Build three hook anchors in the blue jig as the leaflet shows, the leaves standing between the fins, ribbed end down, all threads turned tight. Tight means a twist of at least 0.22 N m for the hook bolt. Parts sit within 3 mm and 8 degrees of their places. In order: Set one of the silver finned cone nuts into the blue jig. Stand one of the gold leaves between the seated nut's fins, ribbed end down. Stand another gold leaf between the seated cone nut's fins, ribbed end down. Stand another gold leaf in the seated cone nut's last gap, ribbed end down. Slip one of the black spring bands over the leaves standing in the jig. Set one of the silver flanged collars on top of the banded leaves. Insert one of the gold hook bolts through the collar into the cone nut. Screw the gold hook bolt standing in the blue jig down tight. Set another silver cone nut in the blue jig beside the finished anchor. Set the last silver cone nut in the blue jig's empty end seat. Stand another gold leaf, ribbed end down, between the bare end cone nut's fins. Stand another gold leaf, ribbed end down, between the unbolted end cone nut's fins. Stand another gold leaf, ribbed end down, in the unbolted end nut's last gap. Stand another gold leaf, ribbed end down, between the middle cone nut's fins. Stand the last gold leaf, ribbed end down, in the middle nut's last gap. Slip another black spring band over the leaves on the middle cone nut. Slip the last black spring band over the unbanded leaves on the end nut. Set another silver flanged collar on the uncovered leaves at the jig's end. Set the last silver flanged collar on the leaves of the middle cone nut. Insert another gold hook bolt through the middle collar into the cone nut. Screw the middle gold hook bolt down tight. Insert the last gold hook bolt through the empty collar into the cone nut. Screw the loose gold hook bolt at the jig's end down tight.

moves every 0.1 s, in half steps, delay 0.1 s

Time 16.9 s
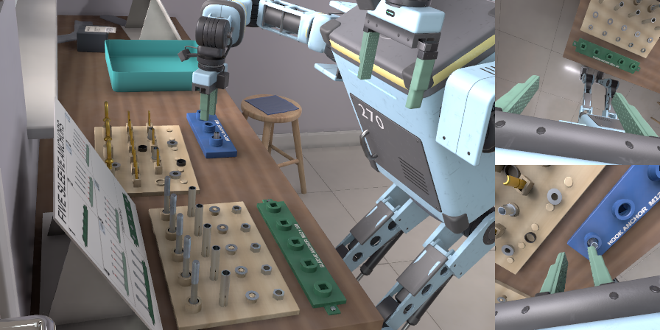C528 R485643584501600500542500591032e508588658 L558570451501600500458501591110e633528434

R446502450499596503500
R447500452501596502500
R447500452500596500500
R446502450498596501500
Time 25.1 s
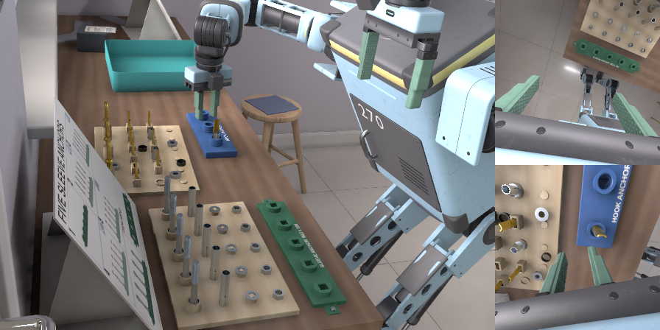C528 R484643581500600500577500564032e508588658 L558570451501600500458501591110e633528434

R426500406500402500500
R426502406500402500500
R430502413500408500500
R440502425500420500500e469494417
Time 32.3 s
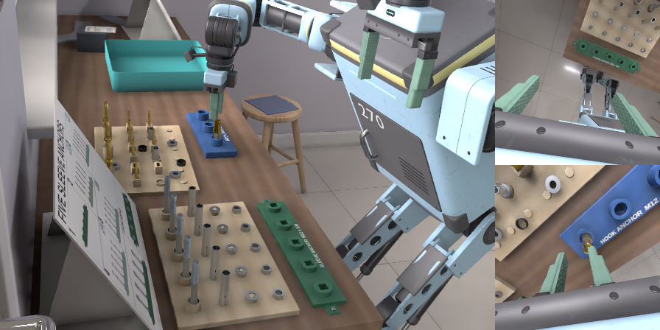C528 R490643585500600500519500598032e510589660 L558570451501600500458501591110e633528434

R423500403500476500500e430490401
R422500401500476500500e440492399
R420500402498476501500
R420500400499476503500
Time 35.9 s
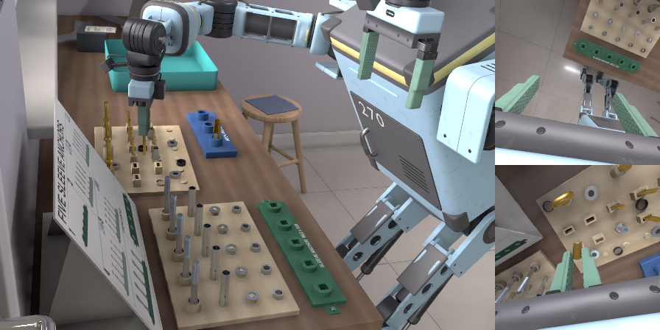C528 R455635540500600499508501600014e487584610 L558570451501600500458501591110e633527434

R555494573500602500500 Le500500500
R555500573499602498500
R553498573500602500500
R555504575499602498500
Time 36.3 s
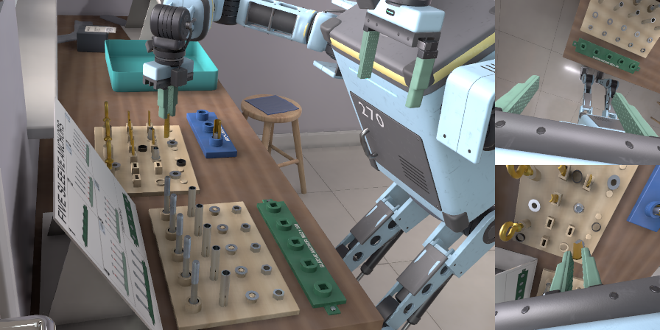C528 R466631555499600499572501569014e492580629 L558570451500600500458501591110e633527434

R555498573500602500500
R555500575500602500500
R555500573499602498500
R554500571499600498500
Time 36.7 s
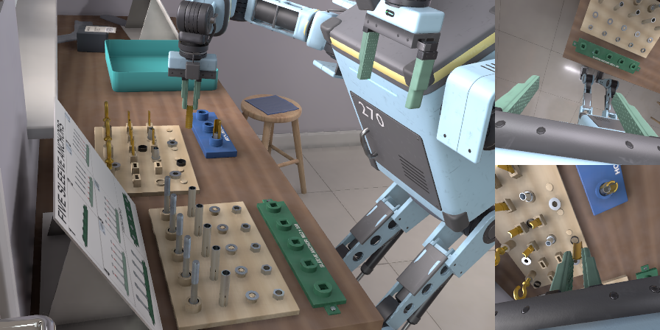C528 R478632571499600499600501501014e500582646 L558570451501600500458501591110e633527433

R547500563501588497500
R540500552502572499500
R526504534500548500500
R512512517500526500500
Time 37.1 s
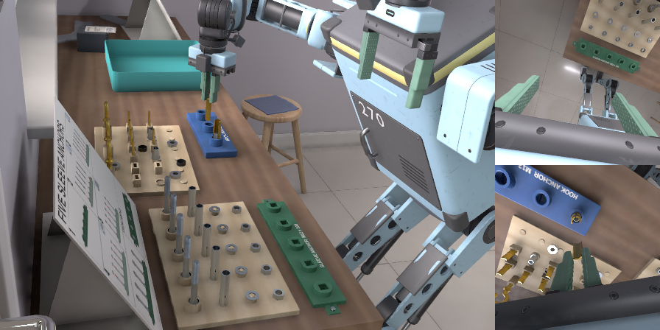C528 R488632585500600500580500441014e509584659 L558570451501600500458501591110e633527433

R504532507
R501548502e501508504
R500546500500502500500e501504502
R500534500
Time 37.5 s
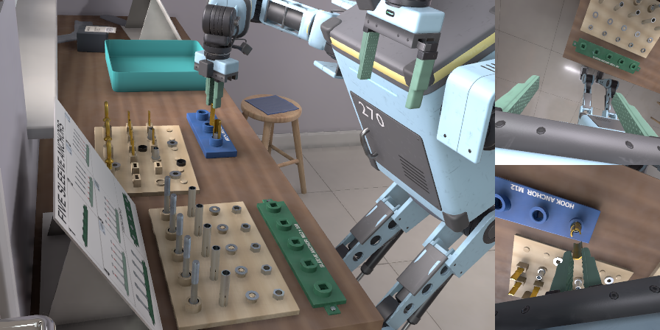C528 R490638587500600500573500432014e512586661 L558570451501600500458501591110e633527433

R500518500
hold
hold
hold
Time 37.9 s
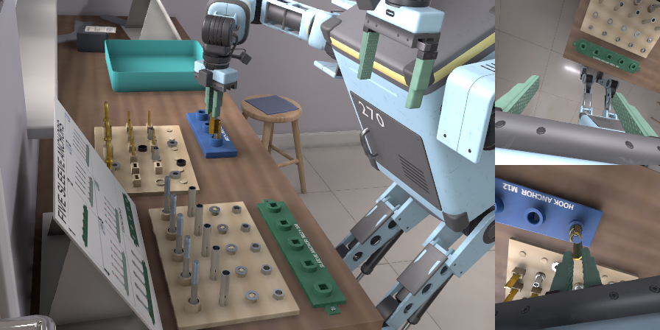C528 R489643588500600500572500431014e512587661 L558570451501600500458501591110e633527434

R502500499
R505502503499498498500
R506506504
R506506506
R506506506
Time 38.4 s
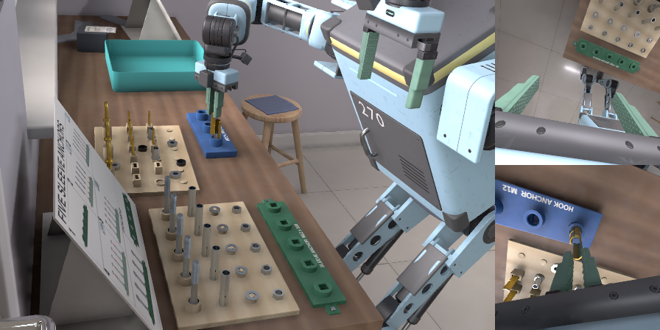C528 R490644588501600500573499432014e512587662 L558570451501600500458501591110e633527434

R506504504498500501500
R506506504
R503508503
R503510501
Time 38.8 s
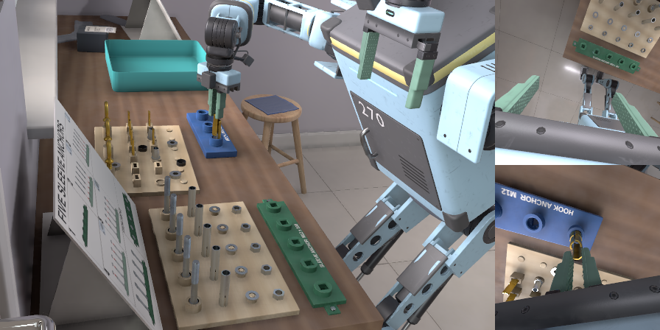C528 R492645589500600499573499432014e514588664 L558570451501600500458501591110e633527434

R500508500
R500508500
R500508500
R500506500
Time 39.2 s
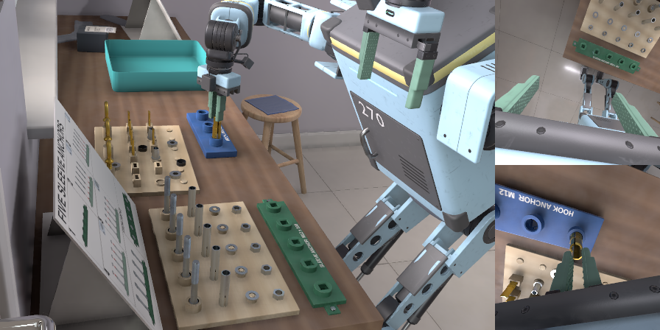C528 R492647589500600499573499432014e514588664 L558570451501600500458501591110e633527433

hold
hold
R500498500
R500496500
hold
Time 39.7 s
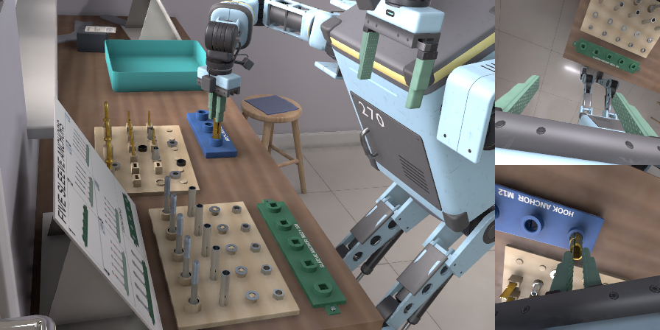C528 R492647589500600499573499432014e514589664 L558570451501600500458501591110e633527433

R500498500500500500511
R500500500
hold
hold
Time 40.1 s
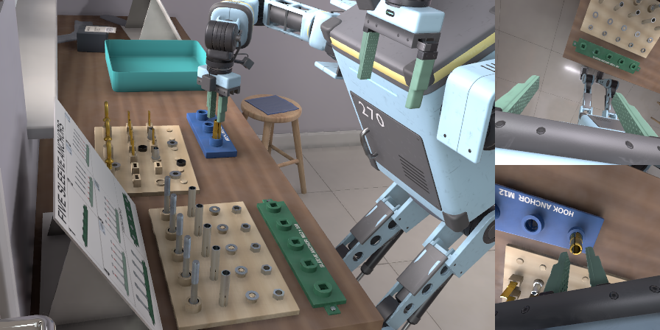C528 R492647589500600499573499432025e514589664 L558570451501600500458501591110e633527433

R500500500500500500510
R499494498500498500500
R496490493500494500500
R481492474500478500500
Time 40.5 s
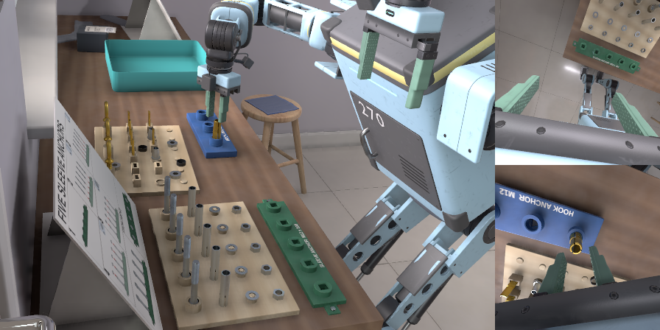C528 R492646589500600499574499432035e514588664 L558570451501600500458501591110e633527433

R466498454502460499500
R449508426502436499500
R435520409500420500500e428494407
R435540409500422500500 Le500500500
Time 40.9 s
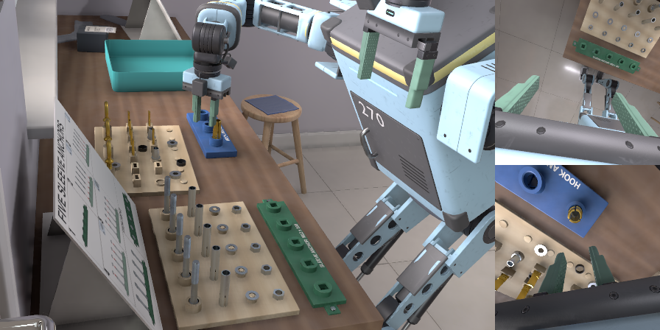C528 R483646577501600500593499463035e505588654 L558570451501600500458501591110e633527434

R446552423501432502500
R465548448499454503500
R481540474500476500500
R491518490499490503500
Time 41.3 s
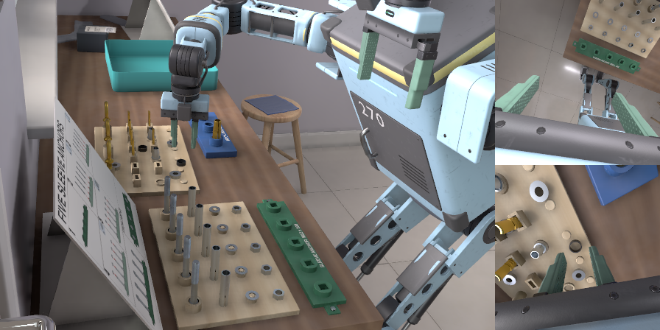C528 R473656563501600500600499505035e494589637 L558570451501600500458501591110e633527434

hold
hold
R501508502499502498500
R501516504
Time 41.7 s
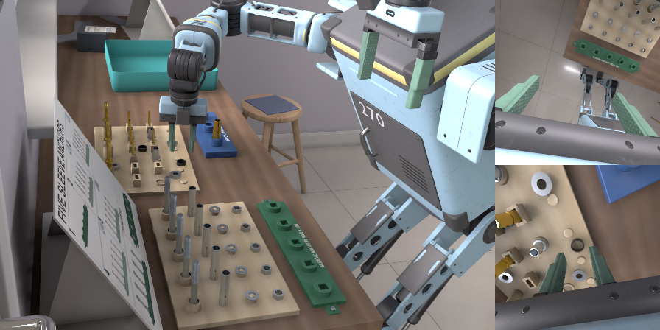C528 R473658562500600500600500507035e494590635 L558570451501600500458501591110e633527434

R501530504
R501538502498502501500
R500532500
R500522500
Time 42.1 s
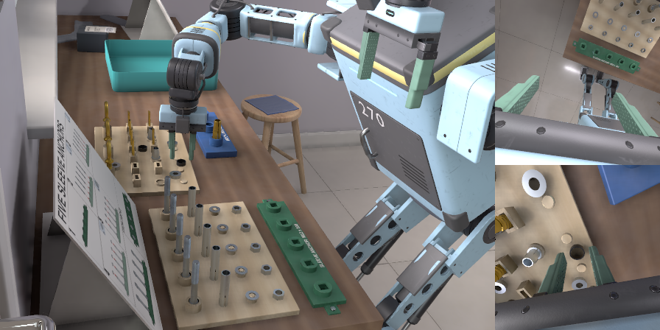C528 R473664563501600499600499506035e494592635 L558570451501600500458501591110e633527434

R500512500
R500506500500500500465
R500502500
hold
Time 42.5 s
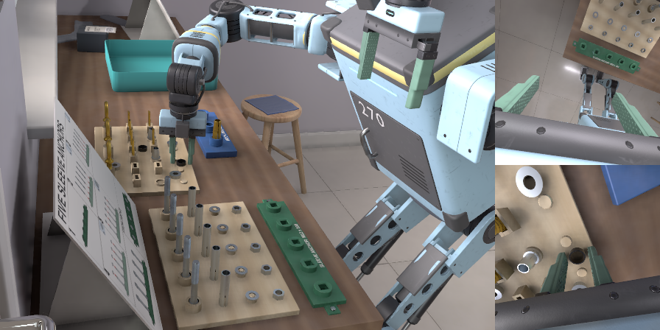C528 R473666562500600499600500506025e494594635 L558570451501600500458501591110e633527434

hold
R500498500
R501484502
R504466507
R516440524
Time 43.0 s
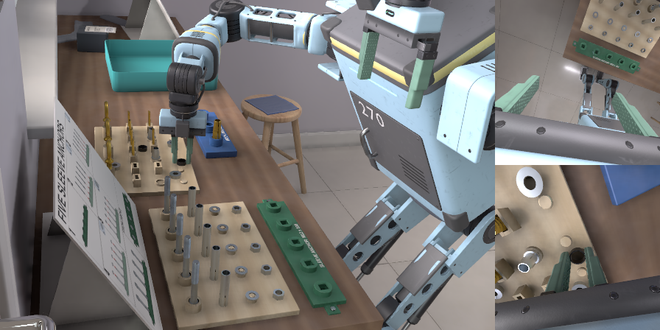C528 R473665563501600499600500506023e494593635 L558570451501600500458501591110e633527434

R531420545500502500500
R553414573502504499500
R568424596
R569450598502502499500
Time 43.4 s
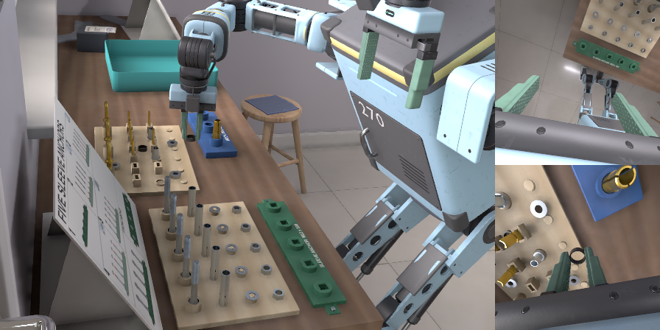C528 R479650572500600499600500505023e500588647 L558570451501600500458501591110e633527434

R558476584501504497500
R539498557
R522510531
R508512512502500499500
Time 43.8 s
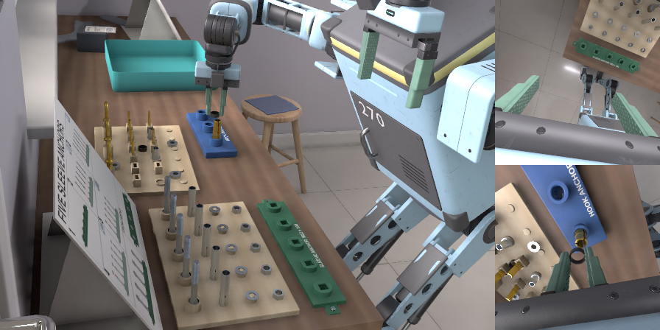C528 R492643590500600499600500503023e514588664 L558570451501600500458501591110e633527433

hold
R500500500
hold
R500500500
R500504500
